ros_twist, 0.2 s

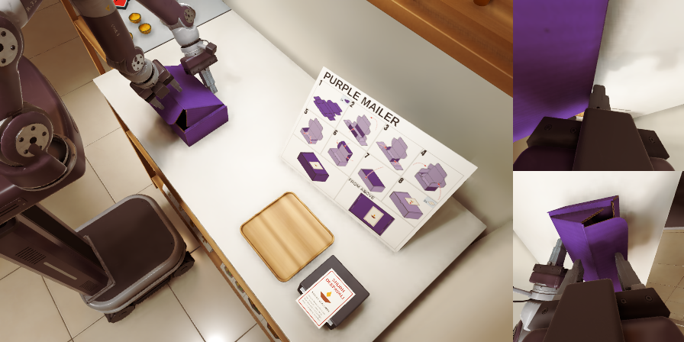R 392 -42 150, 34 15 -93, -94 -3 -35, 60. L 540 -32 67, 3 -51 -86, 100 3 1, 0. Base. Camera 167 -734 917, 30 39 -87, 78 -62 -1

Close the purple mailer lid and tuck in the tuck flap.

right_twist: {linear: {x: 0.036, y: -0.001, z: -0.037}, angular: {x: 0.07, y: -0.20, z: 0.01}}
right_gripper: {position: 0.060}
left_twist: {linear: {x: 0.000, y: 0.000, z: 0.000}, angular: {x: 0.00, y: 0.00, z: 0.00}}
left_gripper: {position: 0.000}
cmd_vel: {linear: {x: 0.000, y: 0.000}, angular: {z: 0.00}}
